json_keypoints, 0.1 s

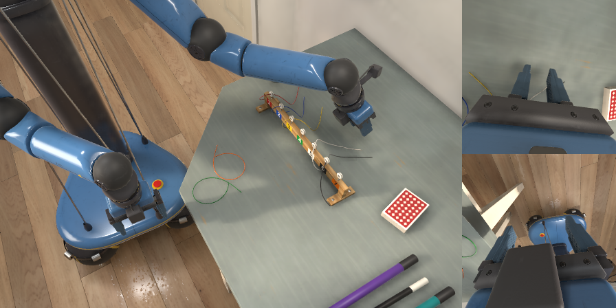R 515 100 806, 0 0 -100, 0 -100 0, 94. L 533 694 850, 4 40 -92, 99 8 8, 32. Camera 1013 194 1676, -55 17 -82, 40 91 -8
{"right": {"points": [515.3, 100.0, 925.7, 515.2, 156.9, 805.7, 515.2, 42.9, 805.7]}, "left": {"points": [528.7, 646.1, 960.1, 559.1, 696.0, 852.1, 507.8, 691.9, 848.1]}}

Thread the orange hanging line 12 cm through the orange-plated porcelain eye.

{"right": {"points": [515.1, 99.7, 925.7, 515.1, 156.7, 805.7, 515.1, 42.7, 805.7]}, "left": {"points": [513.6, 617.3, 983.2, 542.0, 670.9, 878.4, 509.8, 666.4, 872.5]}}
